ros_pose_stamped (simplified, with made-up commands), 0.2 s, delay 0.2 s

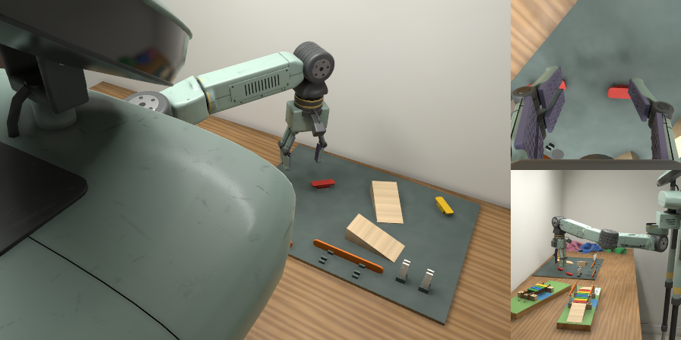R 801 50 76, 1 1 -100, 69 -72 0, 72. Base. Camera -31 -273 693, 71 38 -60, 49 -87 2
pose: {position: {x: 0.8008, y: 0.0503, z: 0.0760}, orientation: {x: -0.928, y: -0.373, z: -0.006, w: 0.005}}
gripper: {position: 0.0720}
base: {forward: 0.0000, left: 0.0000, turn_left: 0.000}

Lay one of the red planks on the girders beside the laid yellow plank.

pose: {position: {x: 0.8028, y: -0.0107, z: 0.0506}, orientation: {x: -0.935, y: -0.355, z: -0.002, w: 0.000}}
base: {forward: 0.0000, left: -0.0003, turn_left: 0.000}
